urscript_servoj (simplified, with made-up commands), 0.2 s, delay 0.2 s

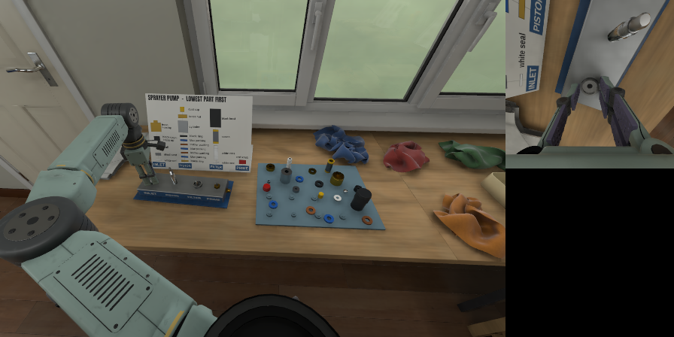R joints -82 95 91 65 85 91 79, 647 492 797, 0 1 -100, -88 -47 -1, 34. Torso joints 586. Base. Camera 236 18 1320, 70 16 -69, 22 -98 0
servoj([-1.4259, 1.6562, 1.5969, 1.1276, 1.4911, 1.5802, 1.3777])
rq_move(183)
set_torso([0.586])
set_base([0.000, 0.000, 0.0000])

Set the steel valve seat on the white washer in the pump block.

servoj([-1.4160, 1.7414, 1.5412, 1.1127, 1.4279, 1.6677, 1.3680])
rq_move(174)
